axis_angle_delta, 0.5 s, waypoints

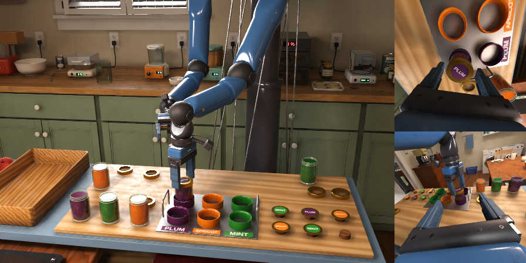R 510 113 185, 55 82 -17, 83 -56 0, 86. L 611 297 109, 0 -1 -100, 95 31 0, 74. Base. Camera 1359 1242 731, -61 -71 -36, -75 66 -2

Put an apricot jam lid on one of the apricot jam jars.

right position: 0.0 0.0 0.0
left position: -2.7 3.5 1.9; rotation: 0.00 0.00 1.00 6.5
base: 0.0 0.0 0.0
